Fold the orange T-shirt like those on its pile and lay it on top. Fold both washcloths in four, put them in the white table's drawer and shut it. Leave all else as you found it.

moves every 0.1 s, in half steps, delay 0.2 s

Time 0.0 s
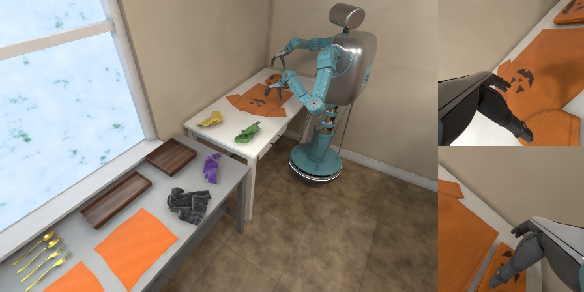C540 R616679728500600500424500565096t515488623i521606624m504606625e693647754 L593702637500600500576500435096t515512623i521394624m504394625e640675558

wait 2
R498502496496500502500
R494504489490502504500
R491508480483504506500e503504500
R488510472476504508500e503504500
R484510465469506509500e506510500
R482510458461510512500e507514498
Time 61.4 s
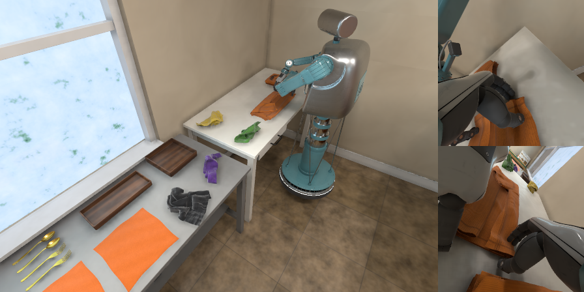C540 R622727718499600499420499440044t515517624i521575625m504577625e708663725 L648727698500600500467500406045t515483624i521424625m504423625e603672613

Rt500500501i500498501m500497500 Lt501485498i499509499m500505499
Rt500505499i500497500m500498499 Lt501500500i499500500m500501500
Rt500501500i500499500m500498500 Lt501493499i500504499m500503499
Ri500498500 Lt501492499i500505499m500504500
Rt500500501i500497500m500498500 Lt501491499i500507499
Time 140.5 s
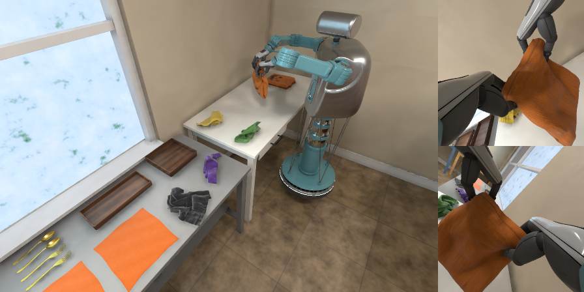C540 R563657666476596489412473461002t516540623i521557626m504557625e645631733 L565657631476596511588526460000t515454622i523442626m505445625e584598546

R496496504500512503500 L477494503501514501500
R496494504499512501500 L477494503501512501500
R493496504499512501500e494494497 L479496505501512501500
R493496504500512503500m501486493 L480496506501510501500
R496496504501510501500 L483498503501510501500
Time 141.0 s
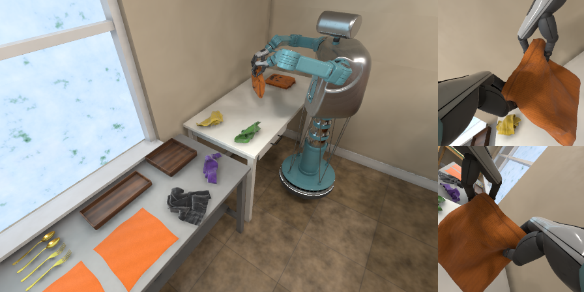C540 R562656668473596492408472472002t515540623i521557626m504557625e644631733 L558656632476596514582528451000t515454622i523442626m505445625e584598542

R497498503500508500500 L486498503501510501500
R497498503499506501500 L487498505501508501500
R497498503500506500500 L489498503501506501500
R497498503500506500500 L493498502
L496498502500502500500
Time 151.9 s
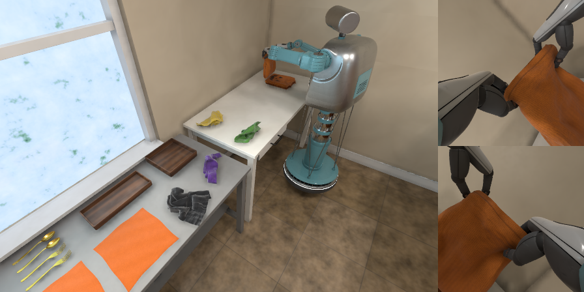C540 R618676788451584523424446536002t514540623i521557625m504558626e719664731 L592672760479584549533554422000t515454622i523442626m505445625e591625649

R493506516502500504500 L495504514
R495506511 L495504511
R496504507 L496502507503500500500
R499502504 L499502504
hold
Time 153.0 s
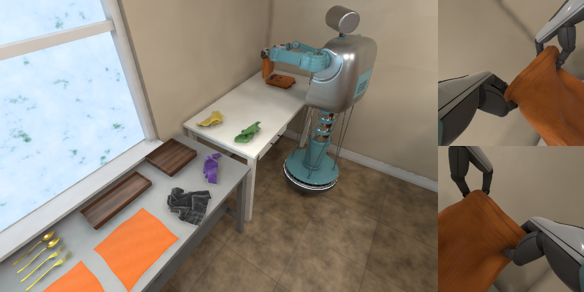C540 R616678792449583524425444535002t514540623i521557625m504558626e715663732 L590674765478582552533557424000t515454622i523442626m505445625e595630652

hold
R500502500500498503500 L500502500
R500506500 L501506499501500501500
R501512501503500503500 L501512499503498503500
R503516500502500504500 L501516499504498501500
R501518499502500504500 L503518500504498501500
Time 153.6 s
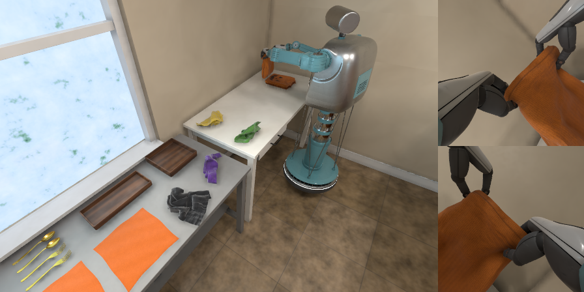C540 R615679793448582524426443535002t514540623i521557625m504558626e716663732 L590675765477582552533557425000t515454622i523442626m505445625e595630652

R501518501502502504500 L503518497504498501500
R500514500502500504500 L503516497
R501512499 L503514497501498501500
R504508498501500501500 L506508497
R508506497 L511506494501498501500
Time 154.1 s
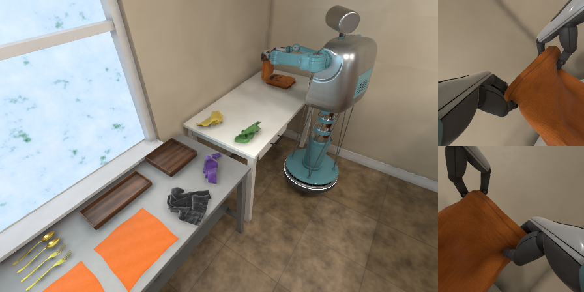C540 R616683793446580525428440534002t514540623i521557625m504558626e716665730 L591679764475580554534560427000t515454622i523442626m505445625e596635651

R514502491 L515504490e496496499
R518502487 L519504485500496500500
R522502485 L524502481
R524500484500498500500 L528502480500496500500
R528502482 L529502478500496500500
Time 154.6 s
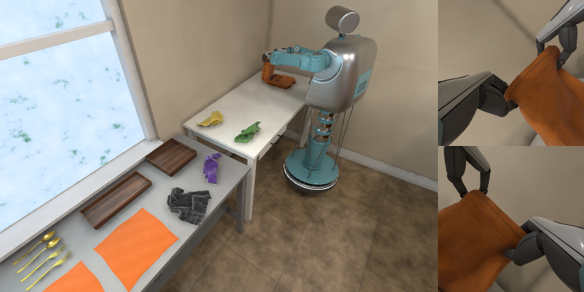C540 R618684791445580526428439534002t514540623i521557625m504558626e720667729 L594681762473579554535561428000t515454622i523442626m505445625e596635651

R526502481 L529504478500496500500
R526504481 L528504480500496500500
R525504482 L526504481500496500500e501498501
R522504485 L525506482500496500500
R521504487 L525506482500496500500
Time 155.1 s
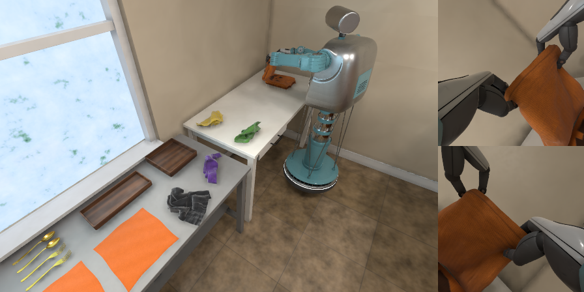C540 R625685786445580526428439533002t514540623i521557625m504558626e728671727 L601681756471579554537561430000t515454622i523442626m505445625e594636650

R519506485 L524510484500496500500
R519508485 L522510485500496500500
R521510487 L522510485500496500500
R521510487 L524512484500496500500
R521512487 L524514484499496499500m500512494
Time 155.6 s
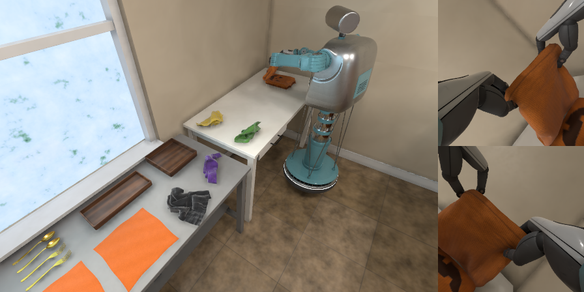C540 R631687782445580526427440533002t514540623i521557625m504558626e735673725 L608684752469579552540561431000t515454622i523442626m505445625e595637650

R521512487 L522514485500496500500e509506505
R518514487 L522512485500496500500e510504507
R518514487 L522514485500496500500
R518512487 L519516485500496500500
R518514487500502500500 L519516485500496500500e510524498
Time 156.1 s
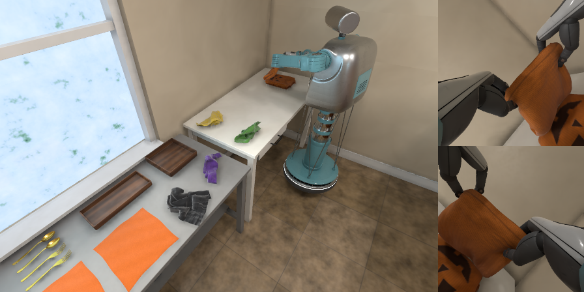C540 R636690779445580525427440533002t514540623i521557625m504558626e741675722 L614687747467579551543561433000t515454622i523442626m505445625e597640651

R517514488 L521516487500496500500e510534496
R517514488 L521518487500496500500e510540493
R517516488 L519518485e511542491
R517518488 L519518485500496500500e514540488
R517518488 L518520487e517542488
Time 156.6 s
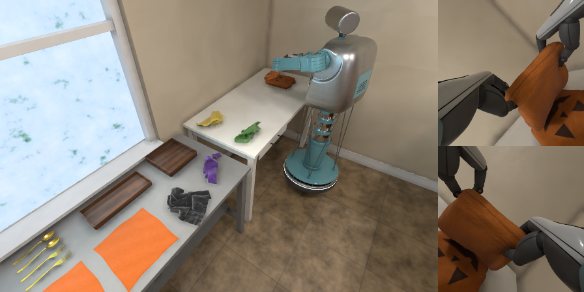C540 R641694775445580526428440534002t514540623i521557625m504558626e747677719 L619691744466580550545560435000t515454622i523442626m505445625e600647650

R518520487499502501500 L518522487500496500500e517542488
R517520488 L518522487e518540487
R515520490 L517522488501498501500e520538488
R514518491 L515520490501496501500e520534488
R512520490500502500500 L515522490e520530491
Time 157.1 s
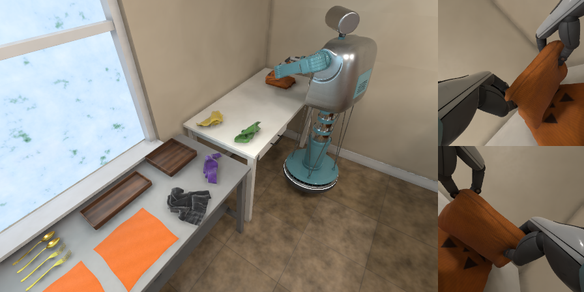C540 R646699772445579526429439535002t514540623i521557625m504558626e751679715 L624697740464580548547560436000t515454622i523442626m505445625e604658647

R511520491 L515520490500498500500e517524491
R511518491 L512520490500498500500e517522491
R510518493 L510520493500498500500e517522491
R508518494 L510520493500498500500e518522492
R508520494 L510520493500496500500e518522492
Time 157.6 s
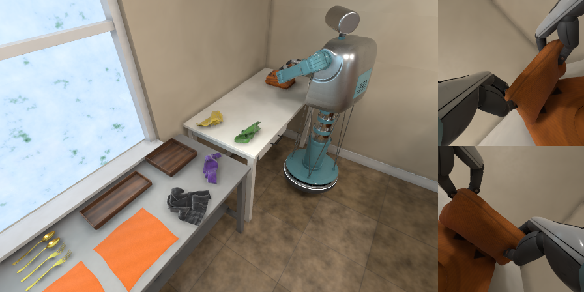C540 R649704770445579527429439535002t514540623i521557625m504558626e754679712 L628702737463579548549561437000t515454622i523442626m505445625e609666645

R508520494500502500500 L510522493e518520492
R508518494 L511522494500498500500e518520492
R508518494 L510522496500498500500e520518491
R507520496 L507522496500498500500
R507518496500502500500 L508520494500498500500
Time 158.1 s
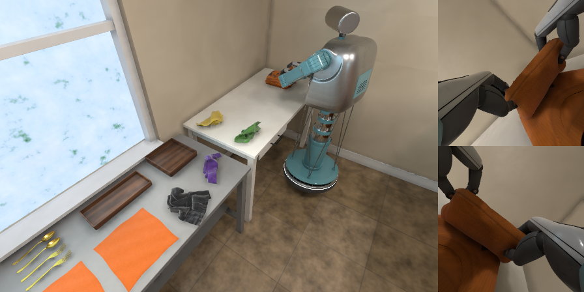C540 R651709768446579527429439536002t514540623i521557625m504558626e756680710 L631708735462580547550561438000t515454622i523442626m505445625e614671642

R507518496 L508518494500498500500
R504516496 L507518496e515514493
R504514496 L506516497500498500500e517516491
R503510497 L504512496e514514491
R503508497 L501508499
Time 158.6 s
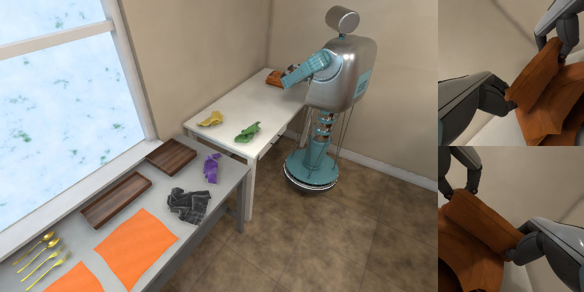C540 R653714767446579528429439536002t514540623i521557625m504558626e757681709 L632713734461579546551561439000t515454622i523442626m505445625e618675641

L501506499
hold
hold
hold
hold
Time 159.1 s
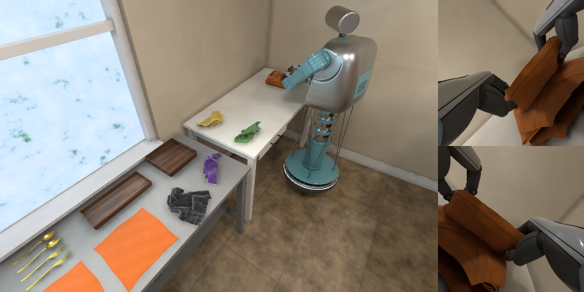C540 R654715766446579528429439536002t514540623i521557625m504558626e758681709 L633715733460580546552561440000t515454622i523442626m505445625e621677640

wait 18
R500502500t506533483i498474488m501486493 Lt505471483i496527487m500511494
Rt504521492i499483493m500490496 Lt503483492i497519492m500507497
R503500500t502503499i500496498m500498498 Lt501502500i498506498m500499500
Rt501496501i499501499m499500499 L501500499t501510502i499500499m500496501
R503500497t501493501i499504499m500503499 L503500497t501513502i499498499m500494501
R503500497t501493501i499505500m500504500 L503500497t501513502i499496499m500494500
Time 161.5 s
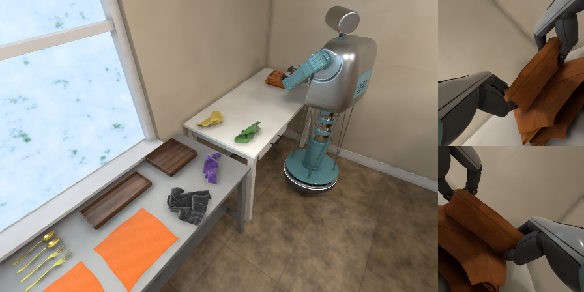C540 R654716766446579528429439536004t514539623i522557626m504558626e758681709 L633715733460580546552561440000t514455622i522442626m504445625e620677640

Rt501493501i500506500m500505500 L503500497t501510501
R501498499t500495500m500504500 L503500497t500505500i500496500m500496500
R503498497t500496500i500504500m500504500 L503500497t500503500i500495500m500496500
R504498496t500497500i500504500m500504500 L503500497t500502500i500495500m500495500
R506500497t500497500i500504500m500504500 L504500498t500503500i500495500m500495500
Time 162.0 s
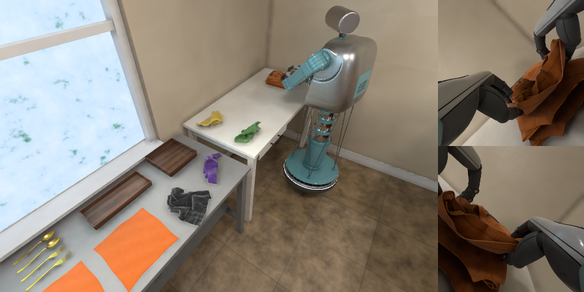C540 R654715766446579528429439536019t516529625i521564625m504564625e759681708 L634715733460580546552561440019t515471624i521438625m504437625e621677639

R506500497t500496500i500504500m500504500 L506498497t500505500i500495500m500495500
R504498496t500496500i500503500m500504500 L506498497m500496500
R504498496t500495500i500505500m500505500 L504498496t500505500i500495500m500495500
R504498496 L504498496t500504500
R506498497t500494500i500505500m500505500 L506498497t500506500i500495500m500495500
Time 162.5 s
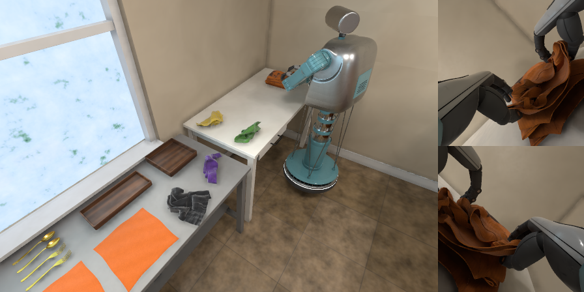C540 R656715765446579528429439536030t515524625i521570625m504570625e760681707 L635715732460580546552561440031t515476624i521430625m504430625e621677639

R506498497t500496500 L507500496
R507498496t500494500i500506500m500506500 L507498496t500506500i500494500m500495500
R507500496i500504500m500504500 L506498494
R508500494 L508498494
R510498493t500498500 L510500493
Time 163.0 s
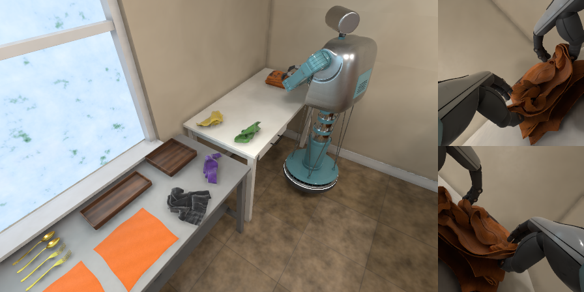C540 R657715764446579528429439536044t515518624i521576625m504577625e761680706 L637715731460580546552561440044t515483624i521424625m504423625e621678639

R511498491 L513498493
R512498490500500497500 L512498490499500499500
R515500487 L515498490
R515500487499500499500 L515500490499500499500
R518498487499502499500 L517500488499500499500
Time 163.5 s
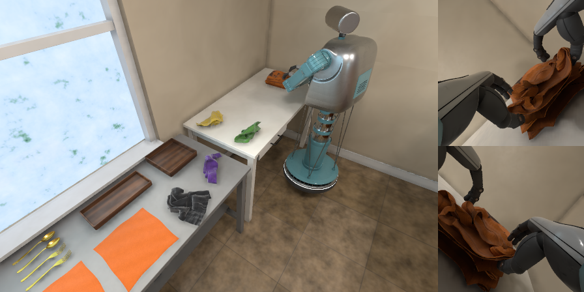C540 R660714762447580528429440536049t515515624i521579625m504579625e764680704 L639714729461580546552560439049t515485624i521421625m504421625e622678638

R518498487498502496500 L518498487497502497500
R519500485 L518498487
R518498487499500499500 L517498488497500497500
R518498487497500497500 L517498488497500497500
R518498487498500496500 L518498487497502497500
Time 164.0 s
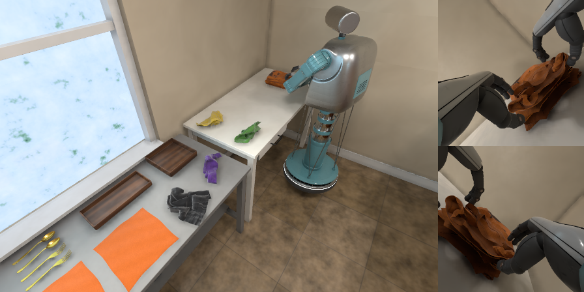C540 R665714758449581527428442538050t515515624i521579625m504579625e768680700 L644714725463581544552558438050t515485624i521421625m504421625e623680637

R518498487498500496500 L517500488e511512488
R517498488498500496500 L517498488497500497500e512514487
R517498488497500497500 L515498490497500497500
R515498490497500497500 L512498490497502497500
R511498491498500496500 L511496491497502497500
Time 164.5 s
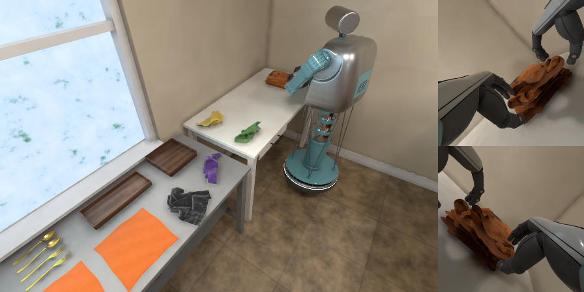C540 R670713754451583526426445539050t515515624i521579625m504579625e772679696 L649714722465583543553555436050t515485624i521421625m504421625e625682635

R510496493497500494500 L507496493494500497500
R510494493497502494500 L507494493493500496500
R508490494497502492500 L507490493493502493500
R507486496496500490500 L504486493493502493500
R507482496493500487500 L504482493490500493500
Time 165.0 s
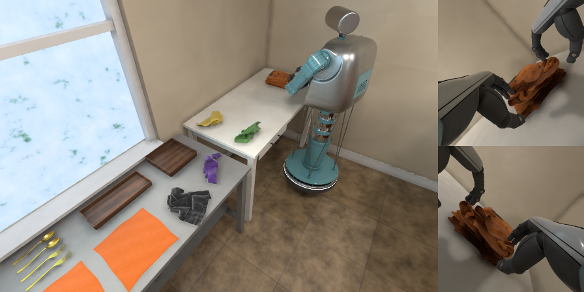C540 R673713752455586524424449541050t515515624i521579625m504579625e775678694 L651713720468586539554551433050t515485624i521421625m504421625e626683634

R507480496493502487500 L503480494488500492500e490488510
R507478496493502487500 L503478494487502490500e488486513
R506478497493500487500 L501478493488502489500e490490510
R506480497493500487500 L501480493490502490500e493492507
R504482496494502489500 L501482496490500493500e493490510
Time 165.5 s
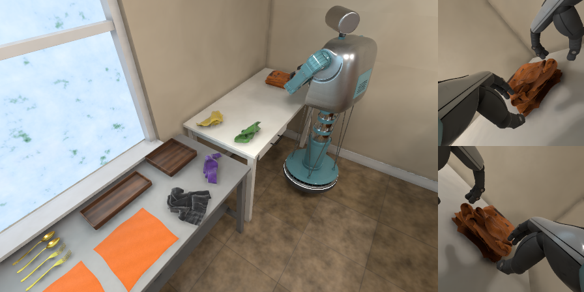C540 R676708750465592519420460544050t515515624i521579625m504579625e774678695 L653708717475592531557540428050t515485624i521421625m504421625e624681636

R503484497496502490500 L501486496491500495500e493488513
R501490499497500494500 L503490497496500496500e490488513
R500494500498500496500 L499492499497500497500e492490509
Le496494504
hold
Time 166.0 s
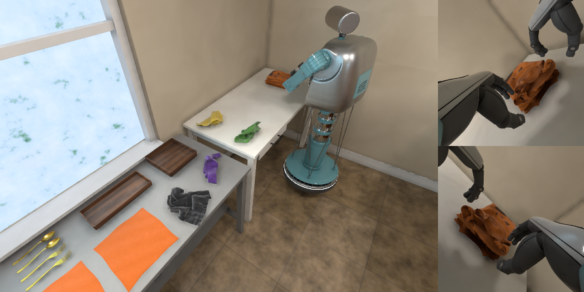C540 R677704749473595515417470546050t515515624i521579625m504579625e774676700 L653704716481595524559531425050t515485624i521421625m504421625e622678638

hold
R500498503t500499500i500501500m500501500 L497498500m500499500
R497496506499500499500 L493496502499500499500t500501500e487490507
R492492509496500496500 L486492503497500497500e479482510
R489490512497502494500t500499500i500501500m500501500 L480488503494502497500t500502500i500499500m500499500e475480509
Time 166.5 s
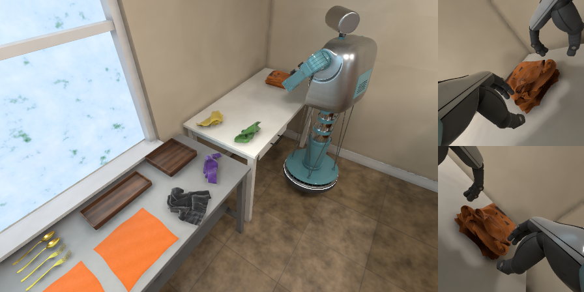C540 R677703750475596515417471547050t515514624i521579625m504580625e773676700 L653703716482596523559529425050t515486624i521421625m504421625e621677639

R488486516496504493500 L475482503491502495500e468476511
R485482519494504492500t500499500i500501500m500501500 L469478504491502495500i500498500m500499500e462470514
R482478522493502490500t500499500i500501500 L465476505491500492500e458464512
R479478522494502489500t500498500i500501500m500501500 L462474505491500492500m500499500e458462510
R479476525494504489500t500499500i500501500 L459474505488502492500e462468505
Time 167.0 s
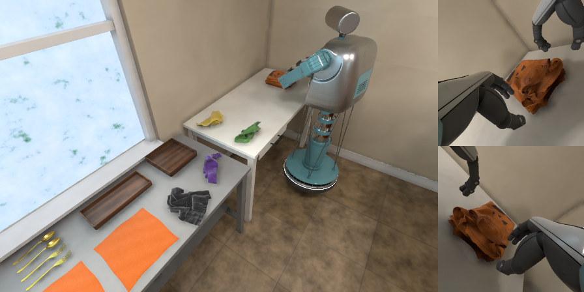C540 R674699754481598511416478550052t515513624i521580625m504581625e768676707 L647699716486597518559522422053t515487624i521419625m504419625e613671642

R478476526494504489500t500499500i500501500m500501500 L459472505488502492500t500501500m500499500
R478476526493504487500 L458472507488502492500
R478476526491504489500t500499500i500501500m500501500 L459472505488502492500t500502500i500499500m500499500
R478476526493504490500 L459474505490502493500
R479478525494504489500t500498500i500502500m500501500 L462476505490502493500i500498500m500498500
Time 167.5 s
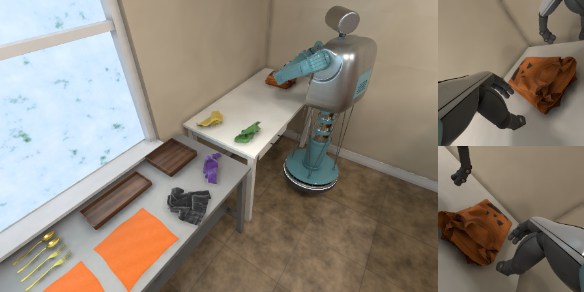C540 R668693760492600505416491553055t515512625i521582625m504582625e757674719 L636692717494600508559510420055t515488624i521419625m504418625e604664643

R482478522496504490500m500501500 L463478507490502493500
R484480520494502492500m500501500 L468478505493502493500
R486484517496502493500m500501500 L472482504494502494500
R488488513497502494500i500501500m500501500 L476484502493500496500t501501500
R490492510498502496500m500501500 L484490502
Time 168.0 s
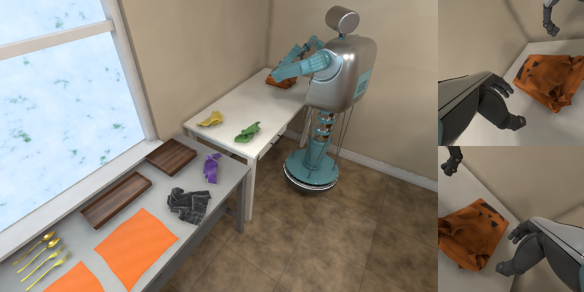C540 R664688766501600499417502556058t515510625i521583625m504583625e744670727 L627685719501600499558499418058t515489624i521417625m504416625e599659643

R496494507 L490494502497500497500
R499496504499500499500 Lt500501500
hold
hold
hold
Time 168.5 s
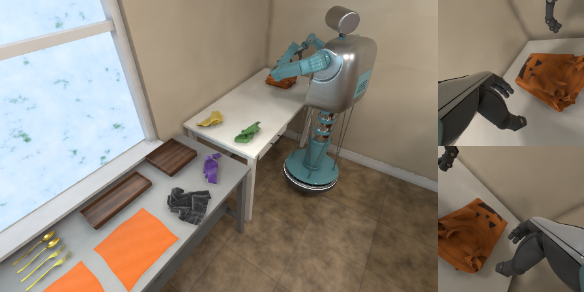C540 R662686768504600497418505557059t515510625i521584625m504584625e740667730 L623683719503600496558495418059t515490624i521417625m504416625e597657643

R499504499t500501500i500499500m500499500 L504502504t500499500
R496508499t500502500i500497500m500497500 L509506508i500501500
R493514502501496501500t501506500i500496500m500498500 L514512514500502500500t500495500i500504500m500501500
R490518502501494501500t500502500i500498500m500498500 L517518519t500498500i500502500m500502500
R489522500501494501500t500505500i500496500m500498500 L523524525500502500500t500494500i500504500e520496516
R487526502500492503500t501513498i500491499m500494499 L526528528499502499500t500499500i500501500m500502500e517488519
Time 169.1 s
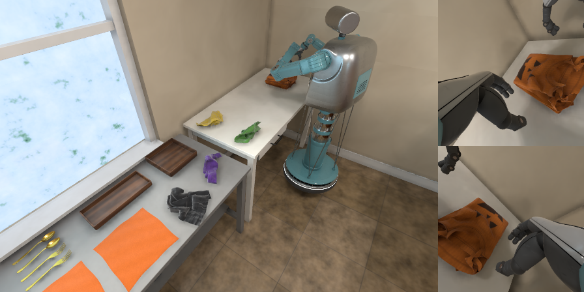C540 R661687768504600498417504556055t515512625i521582625m504582625e739668729 L625685720503600496557495418057t515489624i521418625m504416625e599657644

R486530503500492503500t500501500i500499500m500499500 L529528530499504499500t500497500i500502500e518482522
R486532503503492503500t500507499i500495500m500496500 L529532533t499500500i500500501m500502500e519480524
R484532502503492503500t499495501i500502501m500499501 L529534533499502499500t500497500i500502500m500501500e523480525
R486534500503492503500t500498500i500499500m500498500 L529534530499502499500t500499500i500501500m500502500e525482523
R487534502500492503500i500501500m500499500 L526532528t500497500i500502500e522482521
